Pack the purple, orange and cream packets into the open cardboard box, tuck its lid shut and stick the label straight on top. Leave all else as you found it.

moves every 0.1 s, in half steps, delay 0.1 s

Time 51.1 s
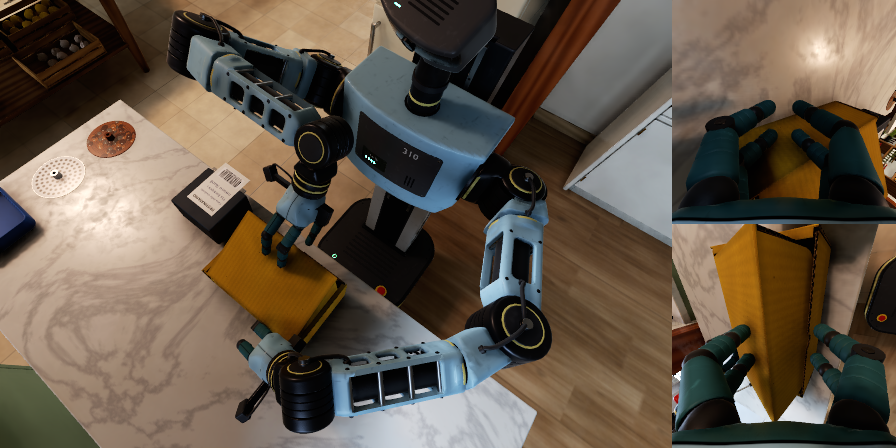C565 R482647310470588463555547568066t519457631i519539631m481539631r481457631e444600383 L470664266458584534435445553017t518516631i519484631m481485631r481517631e566629267

R514552518487500511500i500498500m500498500
R509554513489498509500t500507499i500492499m500491499r500509500
R505552507489498507500t500508499i500490499m500490499r500511500
R502544504493500505500
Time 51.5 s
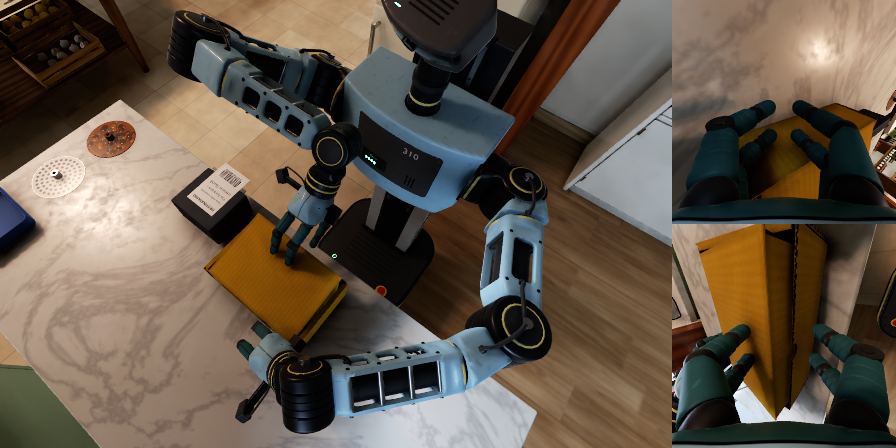C565 R484655312465583457552556565061t519459631i519536631m481535631r481459631e444601382 L470664266458584534435445553017t518516631i519484631m481484631r481516631e566629267

R502536502496500504500t500507499i500492499m500493499r500510499
R500524502498500502500t500507499i500493499m500493499r500510499
Rt500507500i500493500m500493500r500510499
Ri500496500
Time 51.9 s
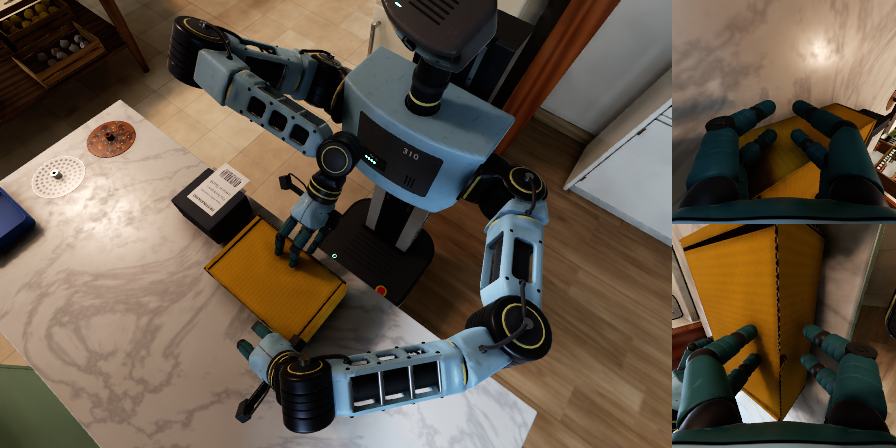C565 R484660312463581454551559563045t519465630i519526630m481526630r481465631e443602381 L470664266458584534435445553017t518516631i519484631m481484631r481516631e566629267

Rt500504501i500500501m500500501r500507500
Ri500503501m500503501r500505500
Rt500503500i500504501m500504501r500504500
R502494502t500502500i500501500m500501500r500502500 L499494494
R505476507t500501500i500498500m500498500r500501500 L494484477
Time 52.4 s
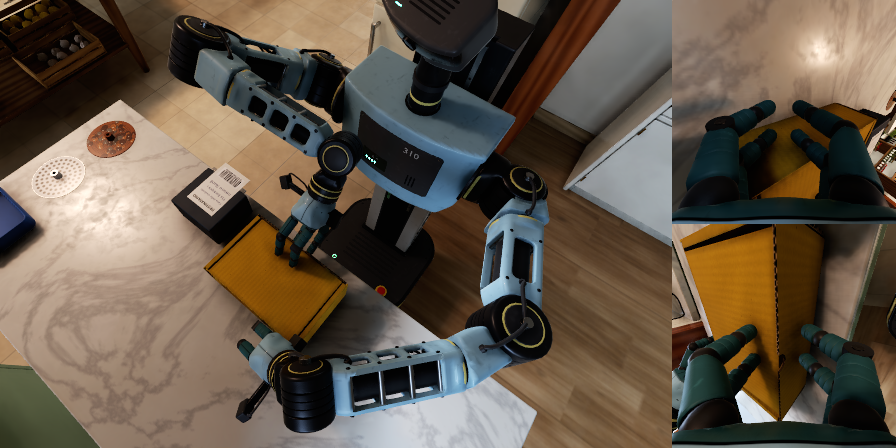C565 R484660312463580453550560563046t519464631i519526631m481526631r481464631e443602381 L470664266457584534435445553017t518516631i519484631m481484631r481516631e566629267

R509450513t500498500i500500499m500500499r500499500 L498464464
R512426523504500496500t500494500i500506500m500506500r500495500 L515442459
R510418539509500493500t500492500i500516500m500516500r500492500 L536420462498500498500
R502422557518500486500t500495500m500515501r500494500e492486551 L556406466494500495500
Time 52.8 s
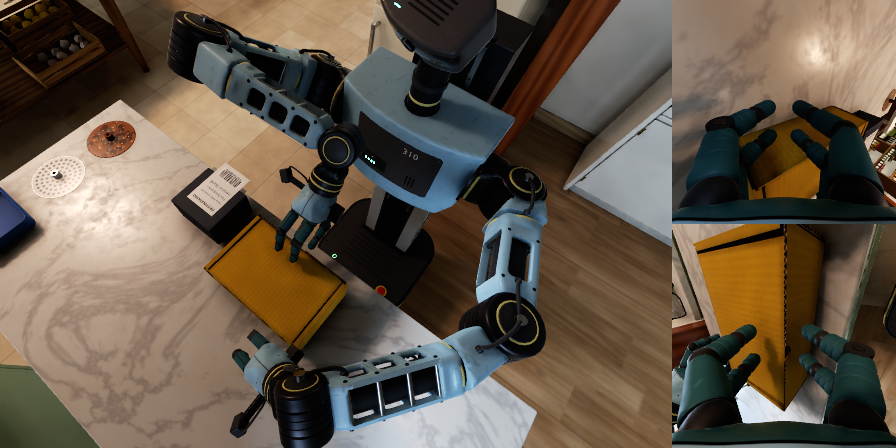C565 R485652314464582455551558564052t519461631i519529631m481528630r481462631e444599384 L470658260458584534435445552017t518516631i519484631m481484631r481516631e564626268

R492438574526500481500i500511500r500497500 L571410480489500489500
R480460588533500473500m500505500 L585428499484500480500
R474478594538500470500m500503500 L596452523479500474500
R469488595542500468500 L604472542475500467500
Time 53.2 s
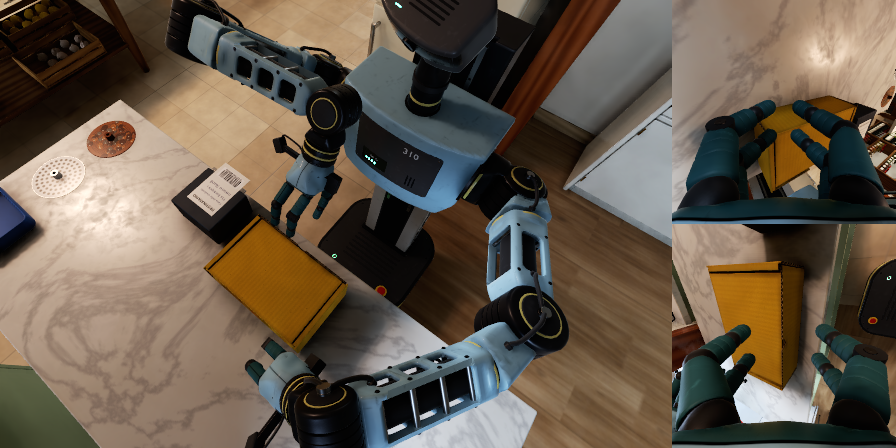C565 R484643326474591467557542571068t519458631i519542631m481541631r481458631e440601395 L482645257463588529431453555017t518516631i519484631m481484631r481516631e571619268

R469492597542500468500 L609486552472500463500
R469492603544500469500 L611492556470500461500e562462505
R469490603539500472500 L614494559470500461500
R471488595531500477500 L618492559472500463500
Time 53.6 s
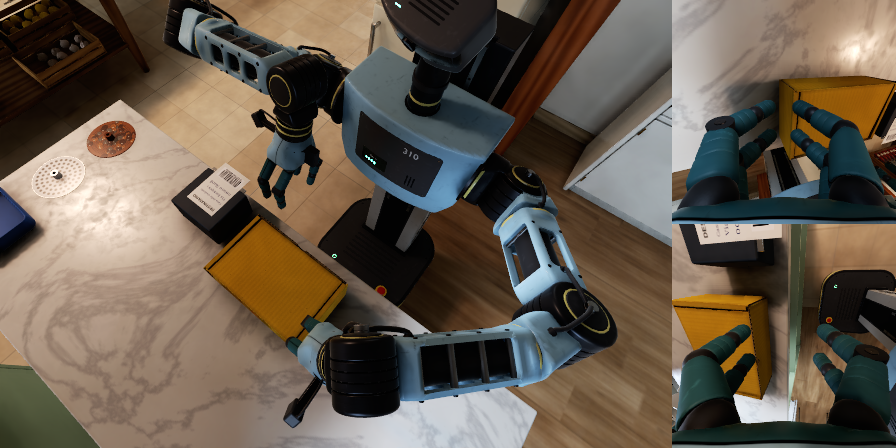C565 R480642340489598485561519577069t519458631i519542631m481542631r481458631e436606403 L497642263478596516425473560017t518516631i519484631m481484631r481516631e580615268

R480488572522500484500 L611492554477500467500
R489492543 L596490543485500474500
L569492530490500483500
L540494517
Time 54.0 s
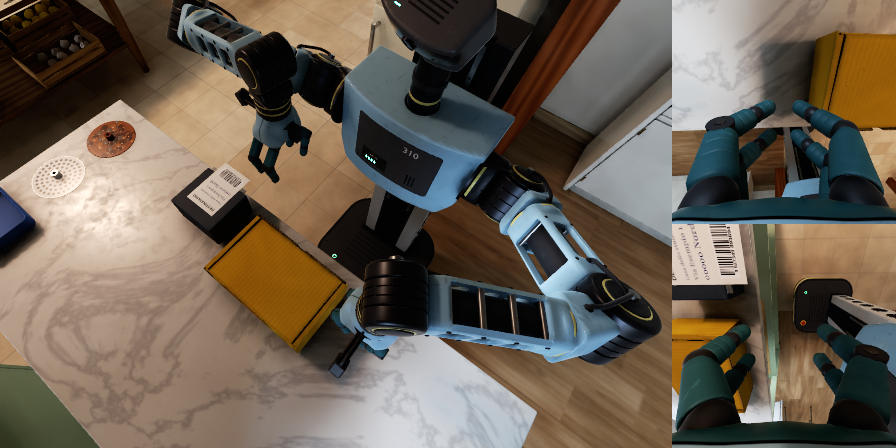C565 R476640354500600499562501578069t519458631i519542631m481543631r481458631e434611412 L517641272497600501422497562017t518516631i519484631m481484631r481516631e592610269

L519498508
hold
hold
hold
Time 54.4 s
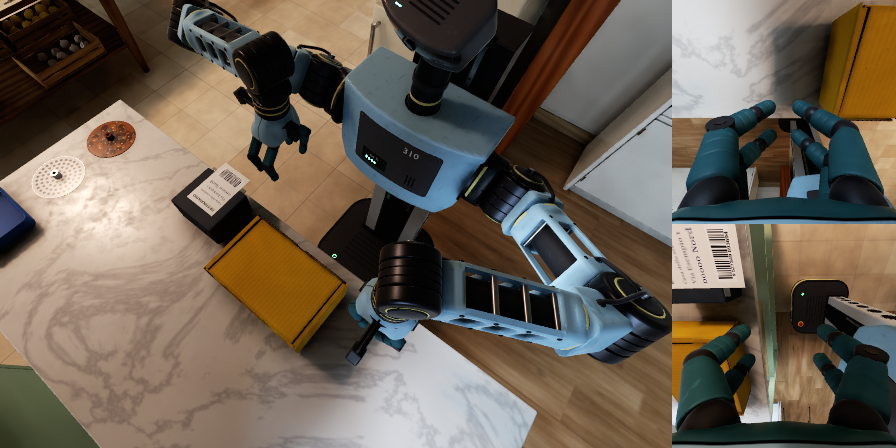C565 R476640354500600500562500578069t519458631i519542631m481543631r481458631e434611412 L520640273500600500422500563017t518516631i519484631m481484631r481516631e593610269

B500501499
B497506491
B491517477
B485529460
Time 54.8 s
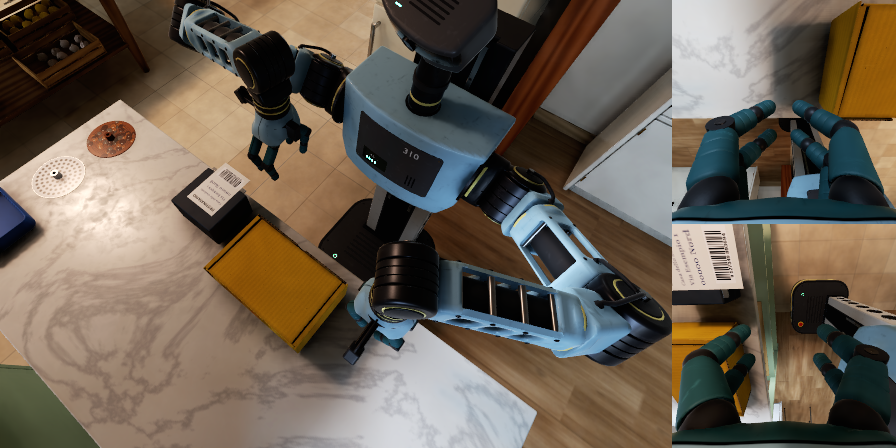C565 R477641355500600500564500577069t519458631i519542631m481543631r481458631e435611413 L519641274500600500423500564017t518516631i519484631m481484631r481516631e593610269

B481540446
B478547436
B477551430
B477551429
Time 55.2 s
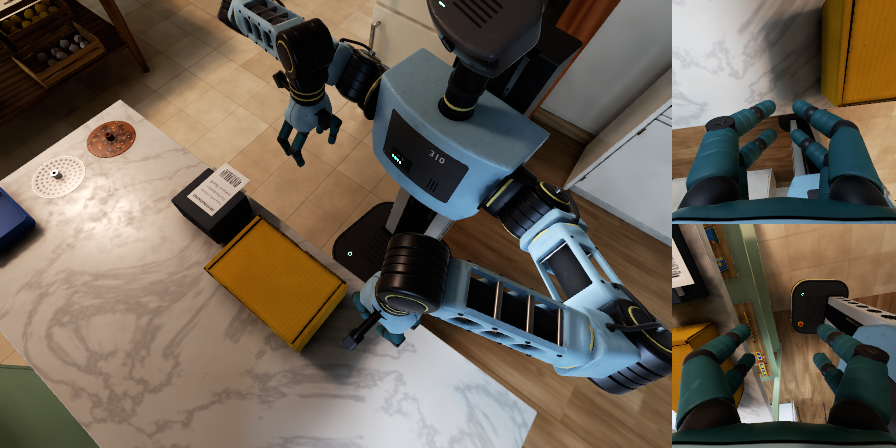C565 R495640364500600500577500564069t519458631i519542631m481543631r481458631e465611429 L522640276500600500437500577017t518516631i519484631m481484631r481516631e592610257

B478549434
B480542443
B485533455
R500500502 B490521470
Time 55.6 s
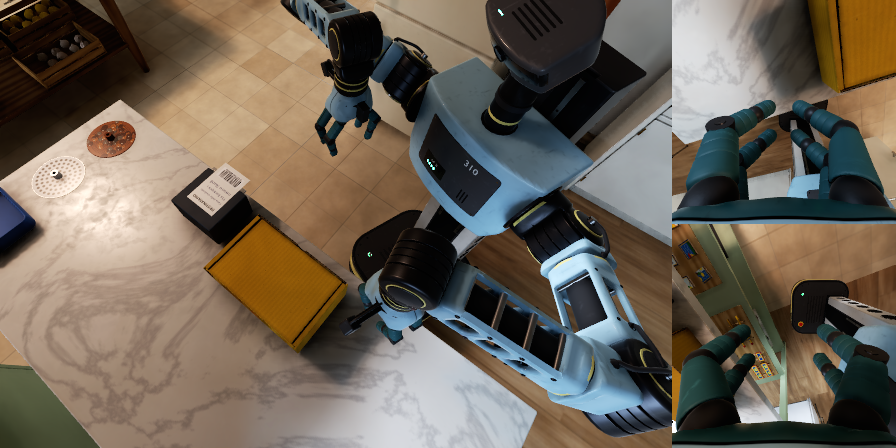C565 R511640368500600500586500551069t519458631i519542631m481543631r481458631e489611437 L523640277500600500450500586017t518516631i519484631m481484631r481516631e589610248

B495509487
hold
hold
hold
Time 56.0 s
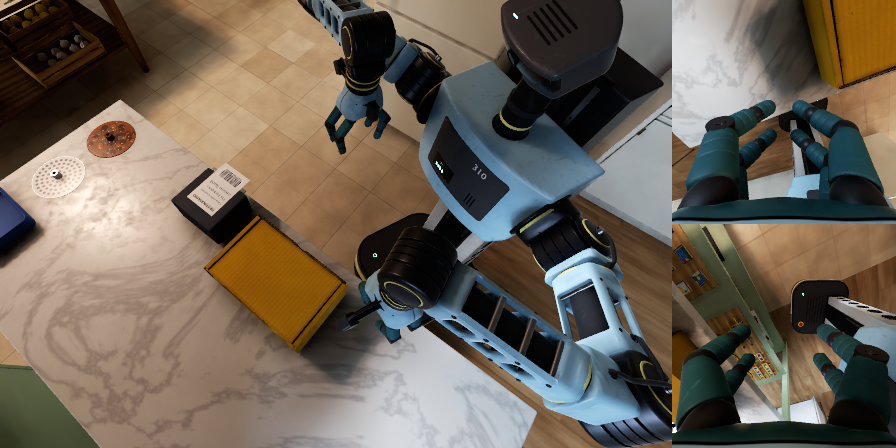C565 R514640369500600500588500547069t519458631i519542631m481543631r481458631e498611439 L523641278500600500453500588017t518516631i519484631m481484631r481516631e588610245

hold
hold
hold
hold
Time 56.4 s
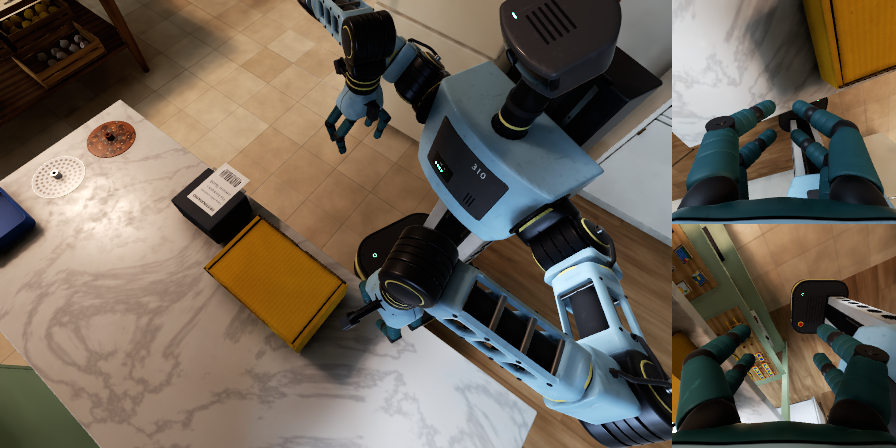C565 R514640369500600500588500547069t519458631i519542631m481543631r481458631e497611439 L523640277500600500453500588017t518516631i519484631m481484631r481516631e588610245

R475506503493496505500t500506500i500493500m500494500r500506500 L478500498505514509500t500499500
R445512504487492513500t500512500i500487500m500488500r500512500 L454500493510530517500t500495498i500505498m500505498r500494498
R406518510471484525500t500512500m500488500r500512500 L433500489517550532500t500498500i500502500m500502500r500498500
R377524519458478538500t500512500i500488500m500488500r500512500 L425500488519564542500t500496498i500505498m500505498r500495498
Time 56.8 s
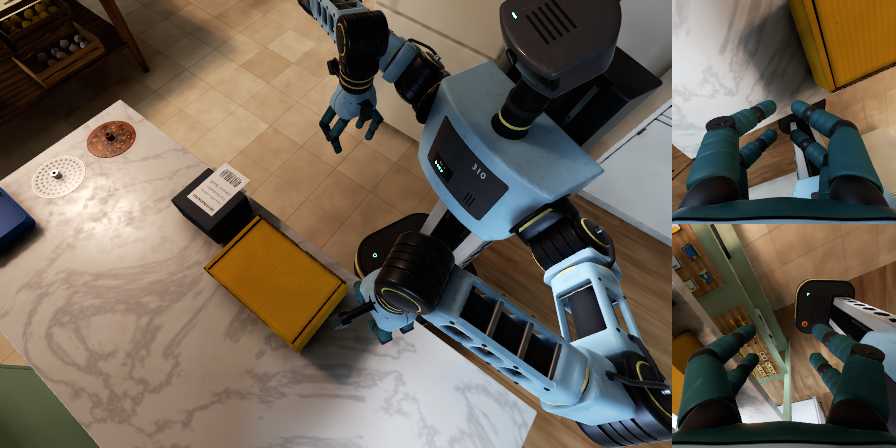C565 R509641369497600496587505550053t519466631i519535631m481536631r481465631e498613441 L519640277495600504461495592012t518514631i519485630m481486630r481513630e587611245

R360524525446470552500t500512500i500488500m500488500r500512500 L427500488518574552500t500501501i500498501m500498501r500501501
R356526530441468564500t500502499i500497499m500496499r500504499 L431498488514576558500i500499501m500499501
R354526530440468574500t500510497i500484496m500483496r500517496 L435500489509576561500i500499501
R354528526443470576500t500503499i500496499m500495499r500504499 L435500487505572565500
